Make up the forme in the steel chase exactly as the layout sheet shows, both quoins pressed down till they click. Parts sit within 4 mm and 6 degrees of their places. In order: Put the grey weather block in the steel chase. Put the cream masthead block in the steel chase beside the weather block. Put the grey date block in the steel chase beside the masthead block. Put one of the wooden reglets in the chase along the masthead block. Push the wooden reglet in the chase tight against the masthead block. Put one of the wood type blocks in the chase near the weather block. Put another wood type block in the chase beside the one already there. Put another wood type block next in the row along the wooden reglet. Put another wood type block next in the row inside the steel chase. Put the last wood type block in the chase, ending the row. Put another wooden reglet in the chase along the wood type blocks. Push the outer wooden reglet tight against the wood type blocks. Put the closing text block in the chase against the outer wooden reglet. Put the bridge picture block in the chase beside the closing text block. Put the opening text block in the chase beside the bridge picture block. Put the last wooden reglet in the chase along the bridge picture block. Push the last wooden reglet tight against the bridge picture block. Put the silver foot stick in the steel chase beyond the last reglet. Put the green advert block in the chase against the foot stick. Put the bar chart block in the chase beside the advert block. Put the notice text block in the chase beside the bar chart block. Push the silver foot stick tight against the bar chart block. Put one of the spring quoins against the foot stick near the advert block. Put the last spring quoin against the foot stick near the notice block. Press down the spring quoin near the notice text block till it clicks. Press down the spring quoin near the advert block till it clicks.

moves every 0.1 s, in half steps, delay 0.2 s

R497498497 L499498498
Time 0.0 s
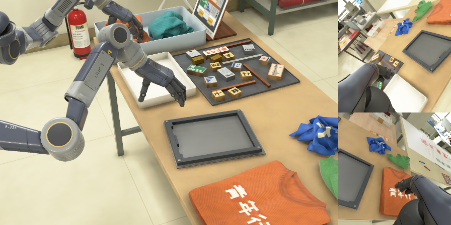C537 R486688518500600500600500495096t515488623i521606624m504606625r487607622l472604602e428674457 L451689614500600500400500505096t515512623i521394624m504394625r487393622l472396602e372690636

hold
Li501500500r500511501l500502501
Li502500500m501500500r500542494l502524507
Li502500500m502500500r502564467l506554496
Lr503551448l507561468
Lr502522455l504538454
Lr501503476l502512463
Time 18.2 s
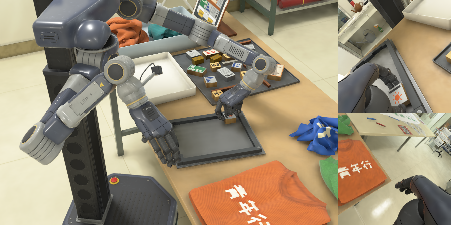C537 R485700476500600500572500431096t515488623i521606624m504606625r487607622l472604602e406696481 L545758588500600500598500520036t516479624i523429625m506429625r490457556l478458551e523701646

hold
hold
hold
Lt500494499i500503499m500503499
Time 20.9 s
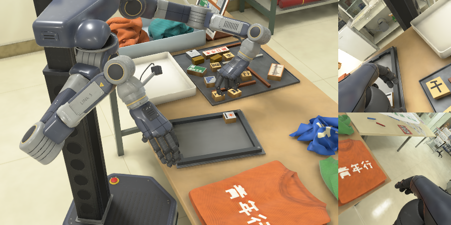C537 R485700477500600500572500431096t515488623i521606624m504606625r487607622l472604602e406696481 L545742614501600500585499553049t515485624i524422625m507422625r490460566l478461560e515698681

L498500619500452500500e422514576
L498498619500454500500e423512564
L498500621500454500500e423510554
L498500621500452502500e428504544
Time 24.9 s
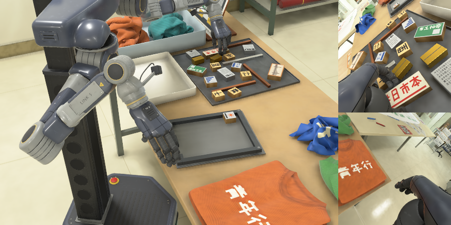C537 R485700477500600500572500431096t515488623i521606624m504606625r487607622l472604602e406696481 L545759714500600500463500593047t515484624i524422625m507422625r490460566l478461560e470705709

Lt500496500i500505500m499505500
Lt500496500i500505500m500505500
Lt499500500i500501500m499500500
Lt500493499i500503499m500502499r500500499l500499499
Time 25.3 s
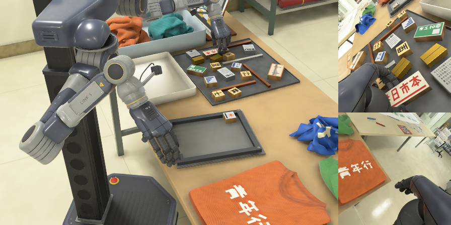C537 R485700477500600500572500431096t515488623i521606624m504606625r487607622l472604602e406696481 L545759714500600501463499593038t515480624i524427626m507427625r490460566l478461560e470705709

Lt501486497i499505498m500505498r500500497l501500497
Lt501483496i499508498m500507498l501499497
Lt501484497r500500497
Lt501484497i499509499m499508498r500500497l501499497
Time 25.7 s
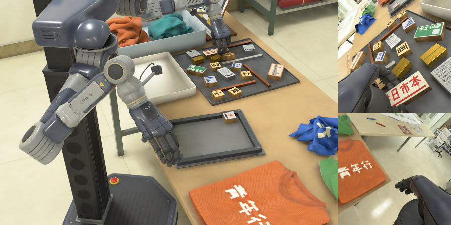C537 R485700477500600500572500431096t515488623i521606624m504606625r487607622l472604602e406696481 L545759714500600500463500593036t515479624i524428625m507428625r490460564l479461558e470705709

hold
Lr500500497l500500498
Lr500499497l500500498
L498498500
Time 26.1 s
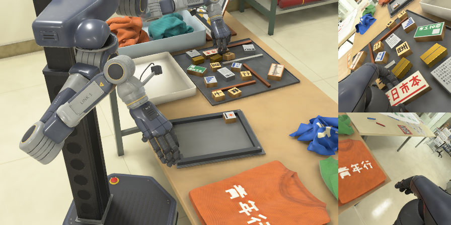C537 R485700477500600500572500431096t515488623i521606624m504606625r487607622l472604602e406696481 L545759714500600500463500593035t515478624i524428625m506428625r490460560l479460555e470705709

L498482500r500499498l500499498
L499458496500498500500e489486510
L499426479500494498500e480482514
L499416452500486500500r499499499l500499499e471492509
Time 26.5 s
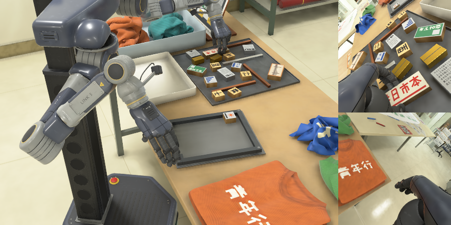C537 R486700477500600500572500431096t515488623i521606624m504606625r487607622l472604602e406696481 L545756714500600500463500593035t515479624i523428626m506428625r490459558l479459552e469703710

L500442416498476500500e462516497
L500474387498470500500e459536484
L503492375500466500500e467544476
L504496373500464500500e477542474
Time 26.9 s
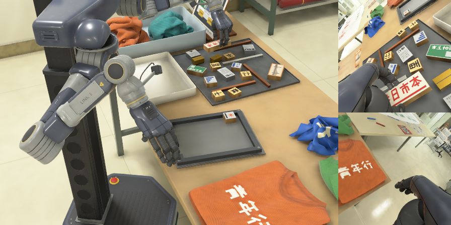C537 R485700477500600500572500431096t515488623i521606624m504606625r487607622l472604602e406696481 L546743700500600500450500587035t515479624i523428626m506428625r490458557l478458551e461706710

L501498375498466500500e486538474
L501498375498466500500e498534475
L501496375498464500500e512530474
L501496375498464500500
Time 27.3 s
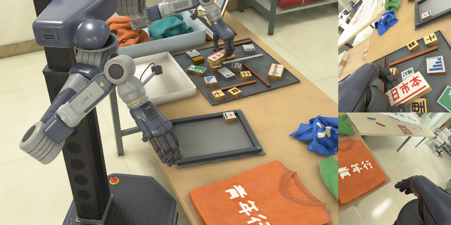C537 R486700477500600500572500431096t515488623i521606624m504606625r487607622l472604602e406696481 L546743672500600501429499571035t515479624i523428626m506428625r490458557l478458551e458715704

L503498375498466500500
L503498375500466500500
L501498377500464500500
L501498377498464500500
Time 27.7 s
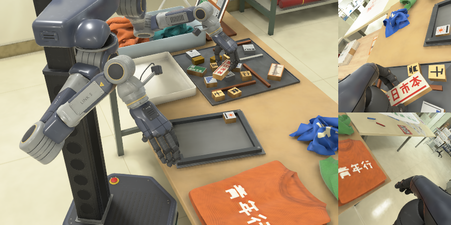C537 R485700477500600500572500431096t515488623i521606624m504606625r487607622l472604602e406696481 L547742644500600500413500550035t515479624i523428626m506428625r490458557l478458551e468721697

L503498377498464500500e597514431
L503498377500464498500e605504420
L503498377500464498500e605496406
L503498375500466500500e598486392
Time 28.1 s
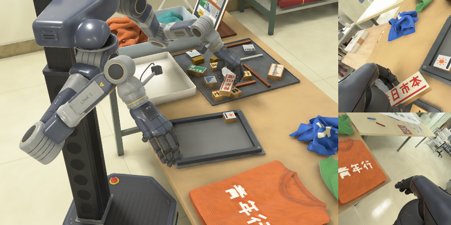C537 R485700477500600500572500431096t515488623i521606624m504606625r487607622l472604602e406696481 L548742616500600500403500524035t515479624i523428626m506428625r490458557l478458551e489725681

L501498375500466500500e586478381
L501500377499466498500e571474375
L501502383499468498500e553470375
L499508401498472500500e530474392
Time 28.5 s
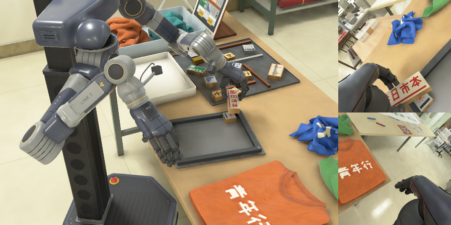C537 R486700477500600500572500431096t515488623i521606624m504606625r487607622l472604602e406696481 L549742588500600501400500497035t515479624i523428626m506428625r490458557l478458551e508720655

L498520440498484500500
L497524479
L498514500
hold
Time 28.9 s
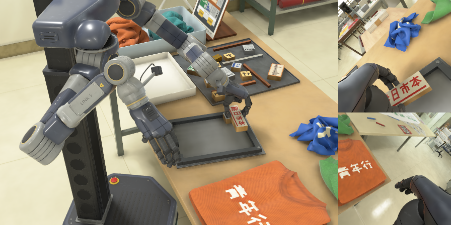C537 R485700476500600500572500431096t515488623i521606624m504606625r487607622l472604602e406696481 L549746570500600501402500480035t515479624i523428626m506428625r490458557l478458551e512717640

L498498501
hold
hold
hold
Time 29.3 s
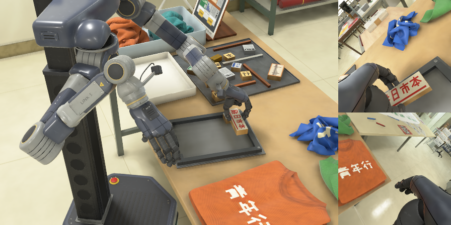C537 R485700477500600500572500431096t515488623i521606624m504606625r487607622l472604602e406696481 L549747570500600500402500481035t515479624i523428626m506428625r490458557l478458551e511718640

L499498504
hold
hold
L500510500
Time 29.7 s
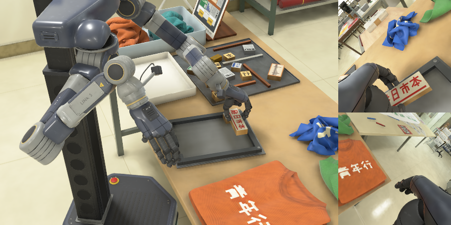C537 R485700477500600500572500431096t515488623i521606624m504606625r487607622l472604602e406696481 L549747570500600500402500481035t515479624i523428626m506428625r490458557l478458551e511718640

L500524498498500500500
L500532498t500484496i499509498m500507498r500499499
L500534500
L497532503
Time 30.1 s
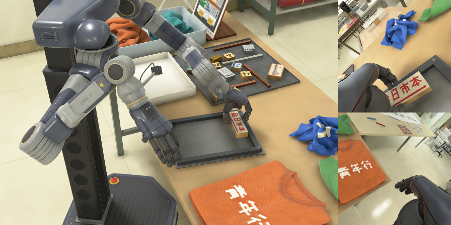C537 R485700476500600500572500431096t515488623i521606624m504606625r487607622l472604602e406696481 L550752570500600499402500481035t515479624i523428626m506428625r490458556l478458551e510719641

L497526505
L498516508
L498504508
L499500506
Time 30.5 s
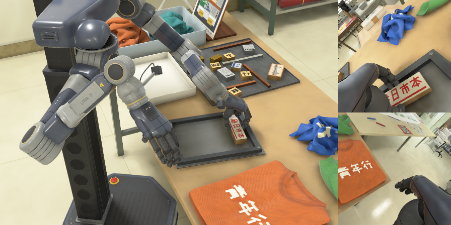C537 R485700476500600500572500431096t515488623i521606624m504606625r487607622l472604602e406696481 L549758570500600499402500481035t514479624i523429625m506428625r490457556l478458551e508722642

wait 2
L497500503t501488498i499506499m500505499
Lt500496500i500502500m500502500
Lt500501500i500499500m500499500
Lt500502500i500498500m500498500
Lt500503500i500497500m500497500
Lt500504500i500496500m500496500
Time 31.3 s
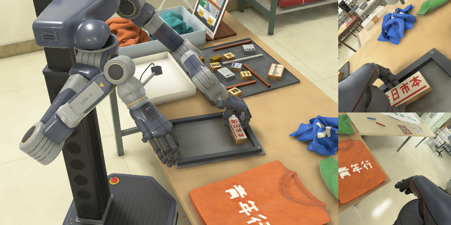C537 R485700477500600500572500431096t515488623i521606624m504606625r487607622l472604602e406696481 L549758571500600499402500481039t514480624i523427626m506427625r490457556l478458551e507722642

Lt500504500i500495500m500496500r500502504l501502502
Lr500501504l501502503
Lm500497500r500502507l501502506
Lm500497500l500501505
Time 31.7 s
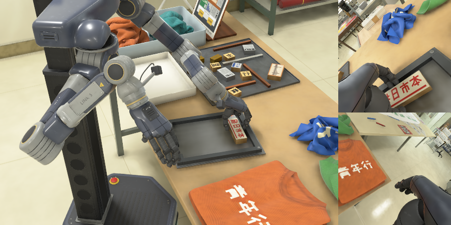C537 R485700477500600500572500431096t515488623i521606624m504606625r487607622l472604602e406696481 L549758571500600499402500481046t514484624i523423626m506423625r490459559l479460553e507722642

Lt501500500r500500504
Lm500497500r500500502l500500502
L501498502r500500502l500500502
L501494502i501498500m500496501
L501488502i501497499
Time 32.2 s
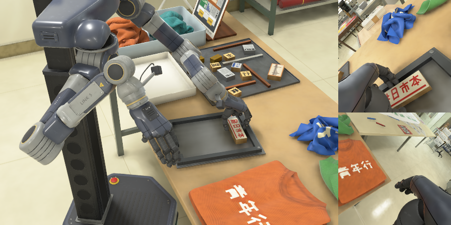C537 R485700477500600500572500431096t515488623i521606624m504606625r487607622l472604602e406696481 L549758571500600499402500481047t515485624i523423626m506423625r490459564l478461558e507722642

L500472502r500500501e513486499
L498452508500496500500i499500500m500501500e519480496
L501434529500480500500i500501500
L502430550500466500500m500502499
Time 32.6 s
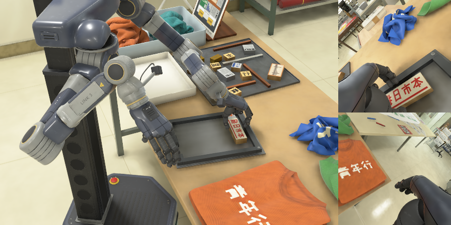C537 R486700477500600500572500431096t515488623i521606624m504606625r487607622l472604602e406696481 L550753571500600499402500480050t515485624i524420625m506419626r490460566l478461560e510719642

L504456552502466500500i500501500
L503484546502470500500m500501500
L502496542500472500500e506494510
L502496533498474500500e535458527
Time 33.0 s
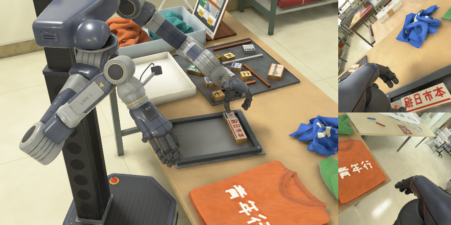C537 R485700477500600500572500431096t515488623i521606624m504606625r487607622l472604602e406696481 L551742580500600500409500459048t515485624i524422625m506421625r490460566l478461560e511718642

L506496545500470500500e567408547
L507500572501454502500e571384556
L509500593501438502500e551390553
L510498597500434502500e532408549
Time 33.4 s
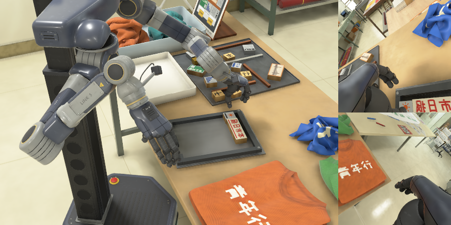C537 R485700476500600500572500431096t515488623i521606624m504606625r487607622l472604602e406696481 L552742590501600499421500439048t515485624i524422625m506422625r490460566l478461560e522702651

L510498597500434502500e517426547
L508498595500434502500e508442543
L509498593500436502500e500456543
L511500593500436502500e496462544
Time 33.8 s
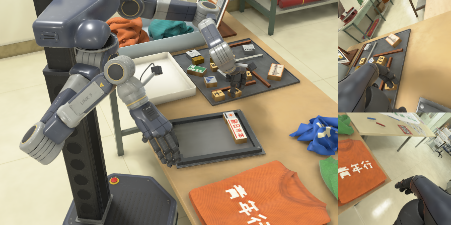C537 R485700477500600500572500431096t515488623i521606624m504606625r487607622l472604602e406696481 L554742611501600500460500408048t515485624i524422625m506422625r490460566l478461560e527685662

L511500593500436500500e494458544
L508498595502436500500e492454541
L508498595501436502500e491450537
L509498593500436502500e490450533
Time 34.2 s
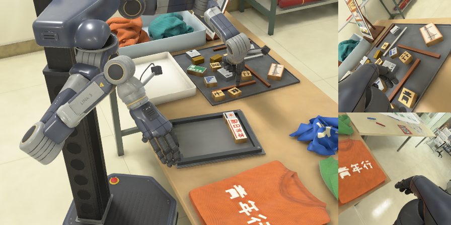C537 R485700477500600500572500431096t515488623i521606624m504606625r487607622l472604602e406696481 L557742631501600500509500400048t515485624i524422625m506422625r490460566l478461560e525676672

L509498591500436500500e489452530
L509500593500436500500e488458524
L508500595500436500500e486466523
L511498593500436500500e486490523
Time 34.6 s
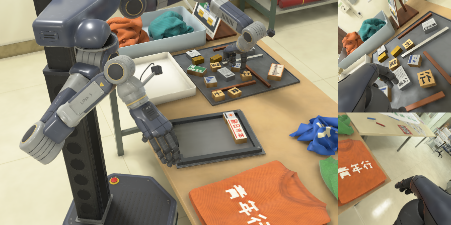C537 R485700477500600500572500431096t515488623i521606624m504606625r487607622l472604602e405696482 L559742652500600500556500417048t515485624i524422625m506422625r490460566l478461560e523665679

L512500589500438500500e486510523
L506508586500442500500e489518520
L506516571500452500500e495508505
L503526540500474500500e506512491
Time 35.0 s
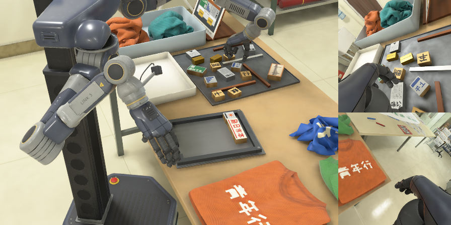C537 R485700477500600500572500431096t515488623i521606624m504606625r487607622l472604602e406696481 L562742672500600500589500454048t515485624i524422625m506422625r490460566l478461560e520665685

L499528512500492500500
L498516500
hold
hold
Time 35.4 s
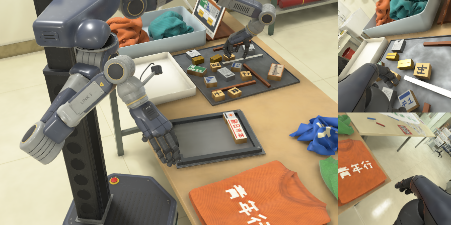C537 R485700477500600500572500431096t515488623i521606624m504606625r487607622l472604602e406696481 L562748680500600500595500470048t515485624i524422625m506422625r490460566l478461560e520668684

hold
hold
L498514500t500503500i500497500m500497500
L499528498
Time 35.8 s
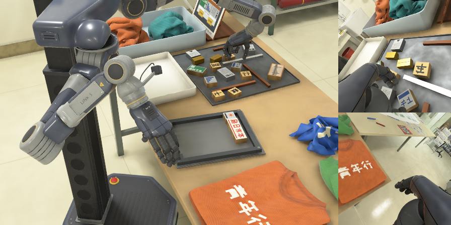C537 R485700477500600500572500431096t515488623i521606624m504606625r487607622l472604602e406696481 L563748680500600500595500470048t515485624i524422625m506422625r490460566l478461560e520668684

L499538498m500498500
L498542500
L498534500
L498522500
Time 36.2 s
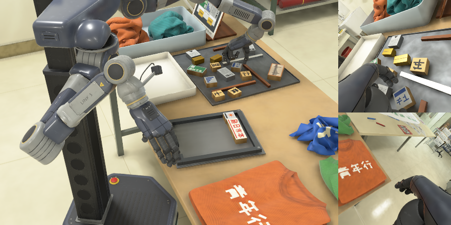C537 R485700477500600500572500431096t515488623i521606624m504606625r487607622l472604602e406696481 L563756679500600500595500470053t515487624i524419625m506419625r490460566l478461560e521673682

L498512501
hold
hold
hold
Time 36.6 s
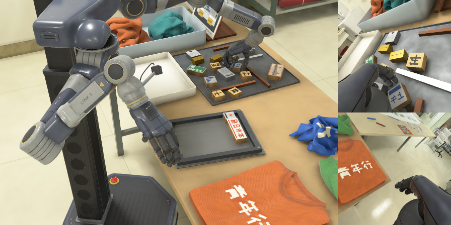C537 R485700477500600500572500431096t515488623i521606624m504606625r487607622l472604602e406696481 L563759679500600500595500470054t515487624i524419625m506419625r490460566l478461560e521676681

Lt500494500i500505500m500505500
hold
Li500505500m500505500
Lt500496500i500504500m500505500
Lt500497500i500504500m500505500
Lt500497500i500504500m500505500
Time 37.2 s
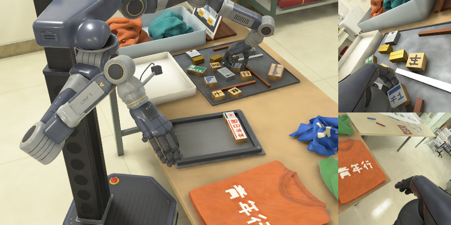C537 R485700477500600500572500431096t515488623i521606624m504606625r487607622l472604602e406696481 L563759679500600500595500470043t515482624i524424625m506424625r490460566l478461560e521675681

Lt499500500i500504500m500501500
Lt500501500i500504500
Lt500498500i500499500m500502500
Lt501492499i500501500m500504499r500500499l501500499
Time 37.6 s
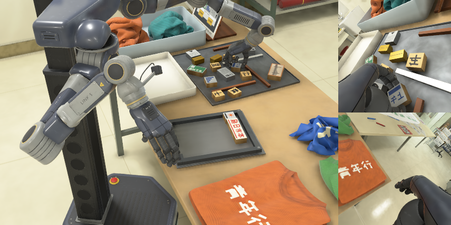C537 R485700477500600500572500431096t515488623i521606624m504606625r487607622l472604602e406696481 L563759679500600500595500470038t515481624i524428625m506428626r490460566l478461560e521675681

Lt501488498i500503499m500506498r500500497l501500497
Lt501488498i499505499
Lt501488498i499506499m500507498r500500497
Lr500500497l501499497
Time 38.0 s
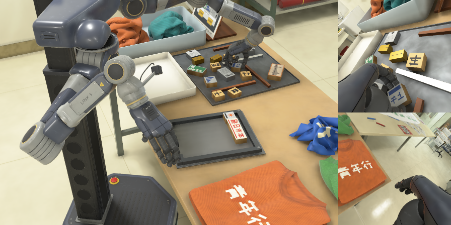C537 R485700477500600500572500431096t515488623i521606624m504606625r487607622l472604602e406696481 L563759679500600500595500470036t515480624i524428625m506429625r490460564l479461558e521675681

L498498500
Lr500500497
Lr500499497l500500498
hold
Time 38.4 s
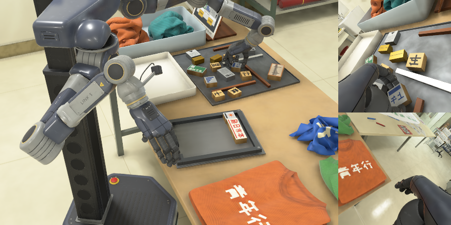C537 R485700477500600500572500431096t515488623i521606624m504606625r487607622l472604602e406696481 L563759679500600500595500470036t515480624i523429625m507429625r490460561l479460554e521675681

L500496502r500499497l500500498
L500482502
L499462498500502500500
L495434485500510500500r500499499l500499499e498450510
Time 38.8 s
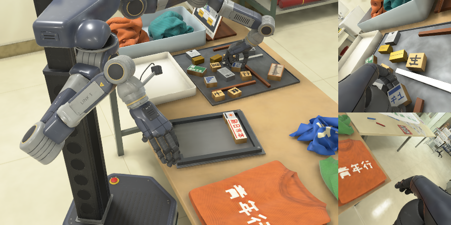C537 R485700477500600500572500431096t515488623i521606624m504606625r487607622l472604602e406696481 L563758679500600500595500470036t515480624i523429625m507429625r490459557l479460552e521675681

L494416464500522500500e497434505
L492436430500540500500e505444487
L491468401500556500500e517462465
L492490387500564500500e522476450
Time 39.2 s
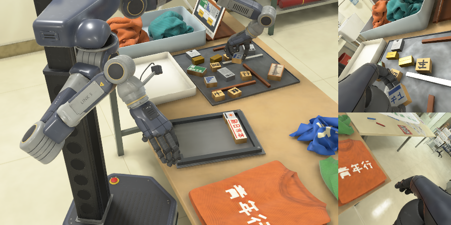C537 R485700477500600500572500431096t515488623i521606624m504606625r487607622l472604602e406696481 L562743671500600500588500453036t515480624i523429625m507429625r490458557l479459551e521662682

L493496385500566500500
L490498387500566502500
L490498389498566500500e522492433
L490500389498566500500e520490427
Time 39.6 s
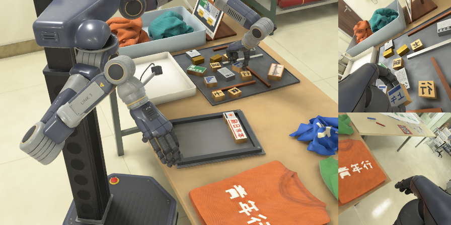C537 R486700477500600500572500431096t515488623i521606624m504606625r487607622l472604602e406696481 L560742645500600500554500416036t515480624i523429625m507429625r490458557l479459551e526659670

L490500389500566500500e516494424
L492500387500566500500e512498423
L492498389500564500500e508500424
L490498389498564500500e504498425
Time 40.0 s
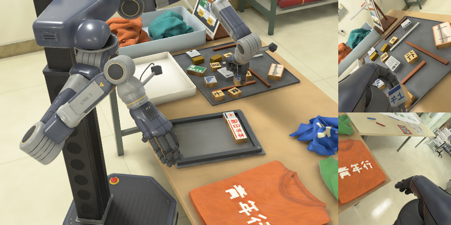C537 R485700477500600500572500431096t515488623i521606624m504606625r487607622l472604602e406696481 L559742620500600500506500400036t515480624i523429625m507429625r490458557l479459551e530657653

L490498389498566500500e499496428
L492498389498566500500e495498427
L491500391498566500500e492500430
L491498391499566498500e490502438
